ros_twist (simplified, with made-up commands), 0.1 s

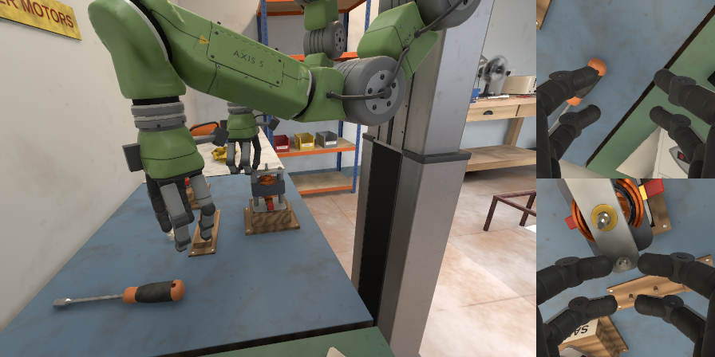R 314 10 962, 0 0 -100, 32 95 0, 17, tips 18 -16 130, 18 17 131, -18 14 130, -18 -15 130. L 411 273 981, 0 0 -100, -54 84 0, 45, tips 18 30 146, 18 -31 147, -18 -30 146, -18 30 147. Base. Camera 311 593 1174, -8 -93 -37, -99 11 -6

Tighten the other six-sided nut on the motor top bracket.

right_twist: {linear: {x: -0.010, y: 0.001, z: 0.059}, angular: {x: 0.00, y: 0.00, z: 0.00}}
right_gripper: {position: 0.017}
right_thumb: {thumb_x: 0.000, thumb_y: 0.000, thumb_z: 0.000}
right_index: {index_x: 0.000, index_y: 0.000, index_z: 0.000}
right_middle: {middle_x: 0.000, middle_y: 0.000, middle_z: 0.000}
right_ring: {ring_x: 0.000, ring_y: 0.000, ring_z: 0.000}
left_twist: {linear: {x: 0.000, y: 0.000, z: 0.000}, angular: {x: 0.00, y: 0.00, z: 0.00}}
left_gripper: {position: 0.045}
left_thumb: {thumb_x: 0.000, thumb_y: 0.000, thumb_z: 0.000}
left_index: {index_x: 0.000, index_y: 0.000, index_z: 0.000}
left_middle: {middle_x: 0.000, middle_y: 0.000, middle_z: 0.000}
left_ring: {ring_x: 0.000, ring_y: 0.000, ring_z: 0.000}
cmd_vel: {linear: {x: 0.000, y: 0.000}, angular: {z: 0.00}}
